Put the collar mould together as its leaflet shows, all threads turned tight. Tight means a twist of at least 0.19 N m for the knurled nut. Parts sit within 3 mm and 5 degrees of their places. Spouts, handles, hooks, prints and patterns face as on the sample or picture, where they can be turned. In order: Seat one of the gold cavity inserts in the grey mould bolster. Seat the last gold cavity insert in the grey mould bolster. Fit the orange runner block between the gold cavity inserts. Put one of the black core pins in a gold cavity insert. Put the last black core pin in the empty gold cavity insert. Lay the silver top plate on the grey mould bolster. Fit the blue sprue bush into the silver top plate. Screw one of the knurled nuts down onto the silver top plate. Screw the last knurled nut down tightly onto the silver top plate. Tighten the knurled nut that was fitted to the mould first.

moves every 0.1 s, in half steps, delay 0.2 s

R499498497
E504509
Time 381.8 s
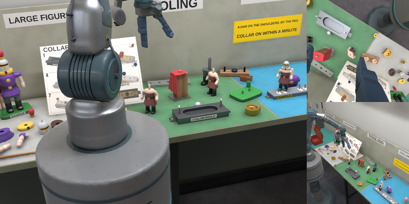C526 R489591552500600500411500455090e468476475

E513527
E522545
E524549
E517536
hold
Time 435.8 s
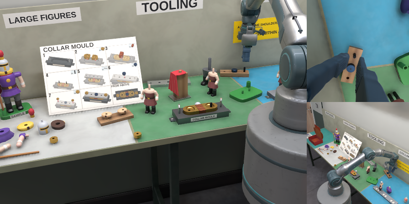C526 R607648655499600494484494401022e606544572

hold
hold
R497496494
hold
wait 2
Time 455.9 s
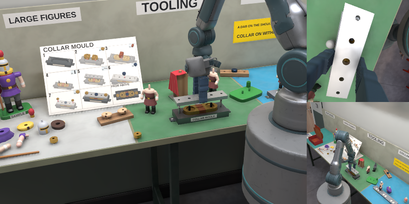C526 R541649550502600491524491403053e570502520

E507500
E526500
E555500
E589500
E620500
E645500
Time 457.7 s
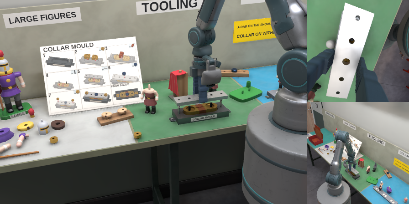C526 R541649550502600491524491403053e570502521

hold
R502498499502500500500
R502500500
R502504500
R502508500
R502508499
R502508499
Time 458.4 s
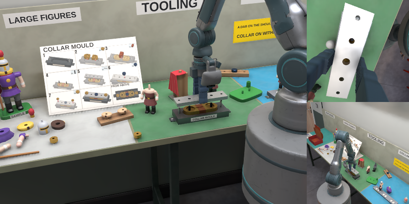C526 R541650550502600492524492403053e569502521

R502508499
R500508498
R500508498
R500506498
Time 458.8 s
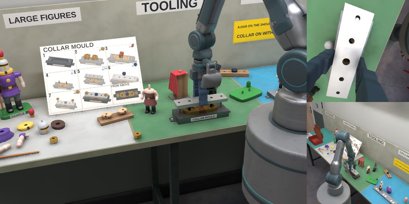C526 R541652550502600492524491403053e568504523

R502506499
hold
hold
hold
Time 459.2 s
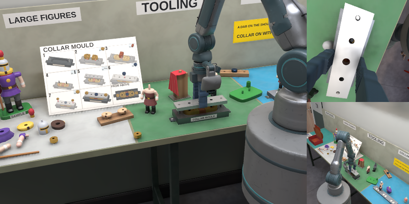C526 R541655550502600492524491403053e567505524

R502496500
R502500500
R502504500
R500506498
R500506498
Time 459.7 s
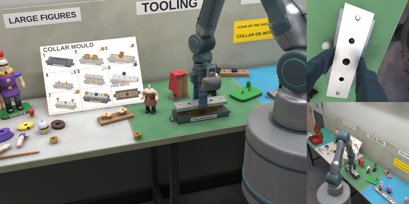C526 R541655550502600492524491403053e566505524

R502504499
R502504499
hold
hold
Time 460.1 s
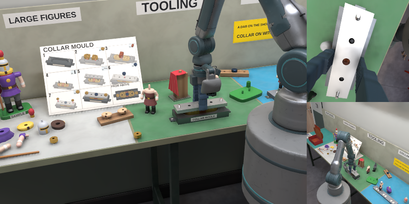C526 R541657550502600492524492403053e565507526

hold
R502496499
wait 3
R500498500500500500510
R500498500500500500509
hold
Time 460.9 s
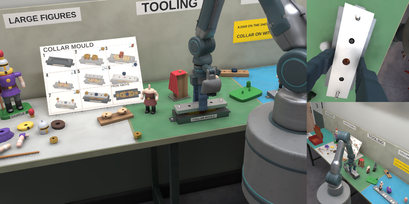C526 R541657550502600492524492403053e565507526

R502498499
hold
hold
hold
hold
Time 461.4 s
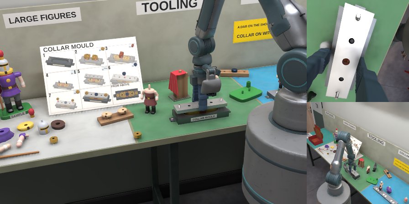C526 R541658550502600492524491403062e565507526

R503484497
R505470497
R516452504500504500500
R531444518500512500479
R560450541500528500500
R587468561498546500500
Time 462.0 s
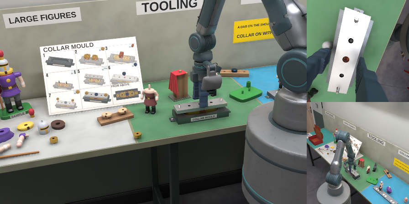C526 R542653550502600492523492403062e568504523

R603484581498566500500
R605490591498580500500
R598492596498592500500
R592492599498598500500
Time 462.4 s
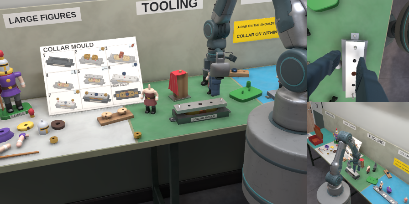C526 R557646561499600490494490401041e581500524

R582494606499600498500
R574496612499600498500
R565498621500598500500
R560500626500592500500
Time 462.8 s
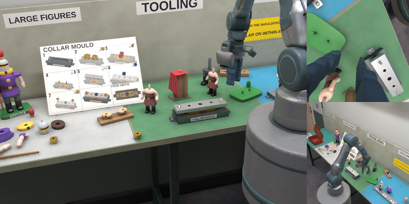C526 R575644581492599491435488425041e592503533

R548502630502574501500
R538502634502552501500
R527504636502528499500
R519508639
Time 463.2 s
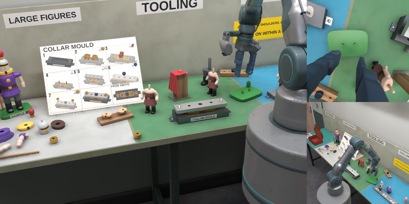C526 R587644606488599496404487477041e600510545

R506512638
R499512635
R493512622
R488512605
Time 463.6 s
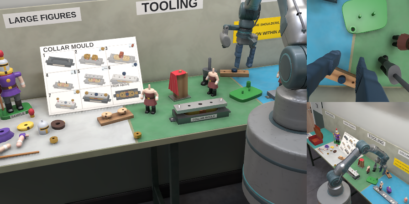C526 R592646634488599498401487489041e602525559

R488510575
R491506547
R494502521
hold
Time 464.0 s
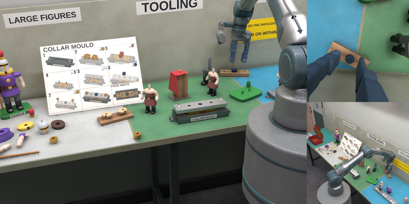C526 R591649655488599498401488489041e601543571

hold
hold
R498498498
hold
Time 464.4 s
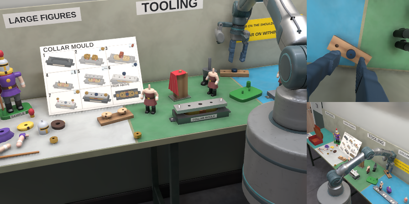C526 R590649658488599499401488489041e601546572

R498502498
R498512496
R498526496
R498540496500500502500
R498544498
